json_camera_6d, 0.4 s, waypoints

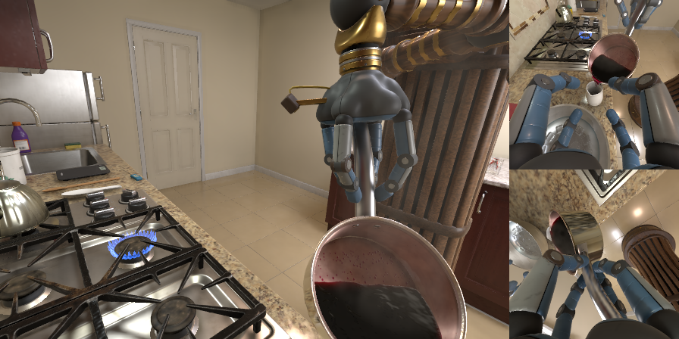R 174 31 404, 7 99 13, 71 -15 69, 17, tips 0 -27 177, 8 0 177, -2 9 178, -26 1 178. L 260 161 135, -61 26 75, 30 -80 52, 79, tips 0 50 179, 49 0 179, 0 -49 179, -50 0 179. Camera 1353, 3 -95 -30
{"right": {"position": [0.174, 0.031, 0.404], "rotation": [-0.701, -0.045, 0.712, 0.709, -0.147, 0.690], "gripper": 0.017, "thumb": [0.000, -0.027, 0.177], "index": [0.008, 0.000, 0.177], "middle": [-0.002, 0.009, 0.178], "ring": [-0.026, 0.001, 0.178]}, "left": {"position": [0.260, 0.161, 0.135], "rotation": [-0.735, -0.539, -0.412, 0.296, -0.801, 0.520], "gripper": 0.079, "thumb": [0.000, 0.050, 0.179], "index": [0.049, 0.000, 0.179], "middle": [0.000, -0.049, 0.179], "ring": [-0.050, 0.000, 0.179]}}

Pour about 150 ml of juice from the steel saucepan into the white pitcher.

{"right": {"position": [0.174, 0.024, 0.391], "rotation": [-0.700, -0.053, 0.712, 0.710, -0.157, 0.686], "gripper": 0.002, "thumb": [0.003, -0.011, 0.168], "index": [-0.032, 0.005, 0.139], "middle": [-0.005, -0.032, 0.139], "ring": [0.000, -0.012, 0.164]}, "left": {"position": [0.261, 0.160, 0.135], "rotation": [-0.736, -0.539, -0.410, 0.296, -0.801, 0.520], "gripper": 0.079, "thumb": [0.000, 0.050, 0.179], "index": [0.049, 0.000, 0.179], "middle": [0.000, -0.049, 0.179], "ring": [-0.049, 0.000, 0.179]}}
